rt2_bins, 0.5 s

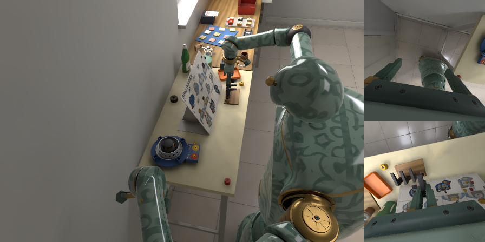R 352 -594 165, 1 0 -100, -5 100 0, 10. L 448 226 288, 0 0 -100, 0 -100 0, 110. Base. Camera 233 536 1102, 22 -64 -74, -96 -25 -7

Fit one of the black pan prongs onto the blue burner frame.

0 133 211 153 128 127 97 255 128 128 128 128 128 128 0 128 128 128
